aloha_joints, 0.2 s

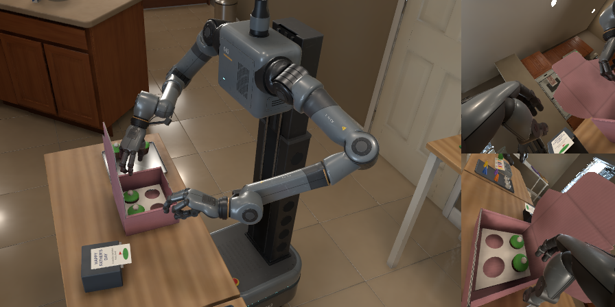R joints 16 36 -45 121 20 -67 20, 497 -50 138, 9 -5 -99, 76 65 4, 68, tips 16 5 124, 27 89 125, 6 89 124, -13 40 67. L joints -28 72 -12 121 45 21 9, 500 305 220, 67 -39 -63, -54 34 -77, 24, tips 17 -27 123, 25 -67 125, 6 -67 125, -13 -40 67. Torso joints 746. Base. Camera 850 1164 1129, -42 -68 -60, -87 49 5
[-0.481, 1.263, -0.201, 2.105, 0.781, 0.375, 0.164, 0.25, 0.017, -0.027, 0.123, 0.025, -0.067, 0.125, 0.006, -0.067, 0.125, -0.013, -0.040, 0.067, 0.287, 0.632, -0.790, 2.119, 0.346, -1.168, 0.341, 0.71, 0.016, 0.005, 0.124, 0.027, 0.089, 0.125, 0.006, 0.089, 0.124, -0.013, 0.040, 0.067, 0.746, 0.000, 0.000, 0.000]

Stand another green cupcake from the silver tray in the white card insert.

[-0.478, 1.263, -0.206, 2.100, 0.780, 0.378, 0.163, 0.25, 0.017, -0.026, 0.123, 0.025, -0.067, 0.125, 0.006, -0.067, 0.124, -0.013, -0.040, 0.067, 0.170, 0.776, -0.714, 2.222, 0.421, -1.110, 0.316, 0.71, 0.016, 0.005, 0.124, 0.028, 0.089, 0.125, 0.006, 0.090, 0.124, -0.013, 0.040, 0.066, 0.747, 0.000, 0.000, 0.000]
